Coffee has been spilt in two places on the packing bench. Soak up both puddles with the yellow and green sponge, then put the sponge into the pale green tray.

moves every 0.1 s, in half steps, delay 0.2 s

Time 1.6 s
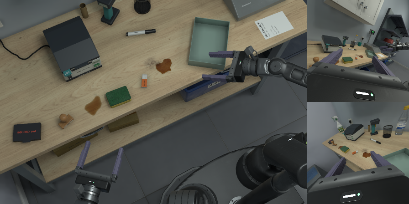C569 R543848424416549522527504596093e668793359 L458839343523507597597491477110e505807228

R467502500501494494500e451466511
R496498500e474476490
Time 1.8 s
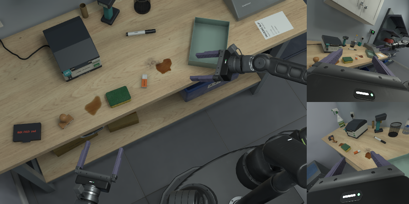C569 R536849424417553519524503597093e658787365 L458839343523507597597491478110e505807228

Re481480485
Re481482485
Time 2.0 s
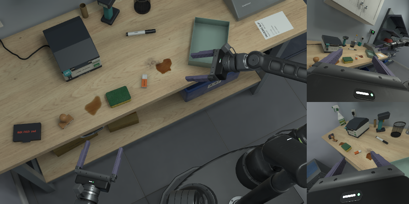C569 R535849424418554518523503597093e655784364 L458839343523507597597491477110e505807228

R500498500e479480484
Re477480483
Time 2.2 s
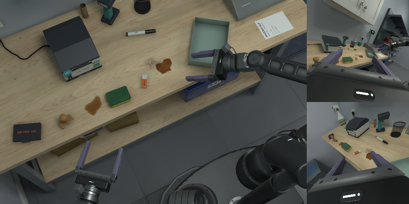C569 R535849424418554518523503597093e653782362 L458839343523507597597491477110e505807228

Re476482485
Re476482485
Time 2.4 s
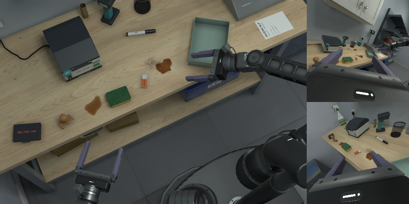C569 R535849424418554518523503597093e650780361 L458839343523507597597491477110e505807228

Re478484486
Re479486488
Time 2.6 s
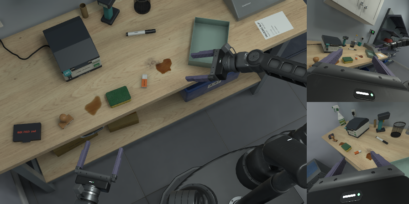C569 R535849424418554518523503597093e648778359 L458839343523507597597491477110e505807228

Re481488489
Re483490490
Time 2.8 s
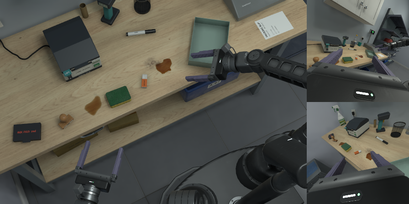C569 R535849424418554518523503597093e645777357 L458839343523507597597491477110e505807228

Re484492491
hold
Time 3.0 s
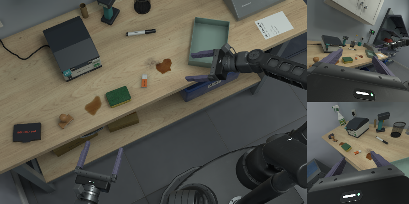C569 R535849424418554518523503597093e643775356 L458839343523507597597491477110e505807228

R485504500501496498500e470490504
R443516496500484491500
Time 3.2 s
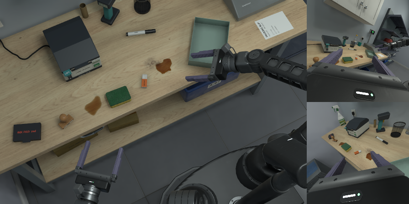C569 R535849424418554518523502597093e642775356 L458839343523507597597491477110e505807228

R410528494500474487500
R398532489500470485500
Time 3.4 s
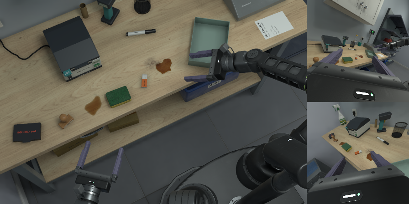C569 R527851424419557511515502599093e634773358 L458839343523507597597491477110e505807228

R400536488501468487500
R403538487502466490500
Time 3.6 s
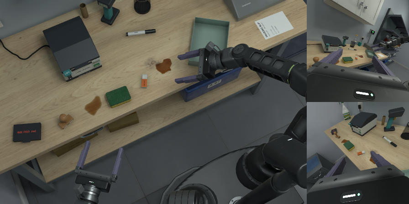C569 R518854423421561504507501600093e621772364 L458839343523507597597491477110e505807228

R405540486502468490500
R407544482502468490500
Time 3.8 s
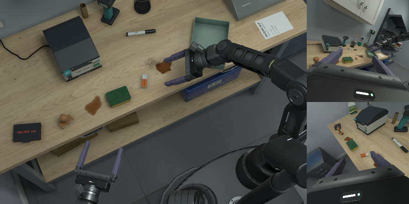C569 R504860421425565492490501600093e608774369 L458839343523507597597491477110e505807228

R408544480503470493500
R410546481504474495500
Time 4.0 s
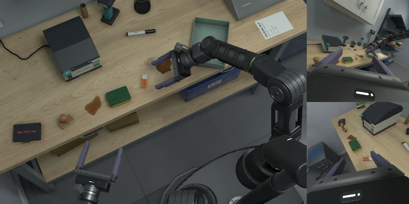C569 R497864419428568485481501598093e596778373 L458839343523507597597491478110e505807228

R412546480503478497500
R414546476503484499500
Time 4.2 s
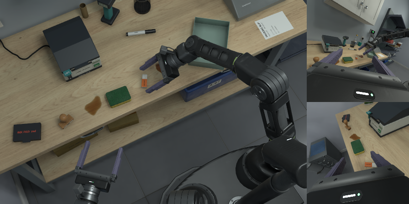C569 R484870416432570477469500595093e585784377 L458839343523507597597491478110e505807228

R424540479502490501500e434550505
R447528487
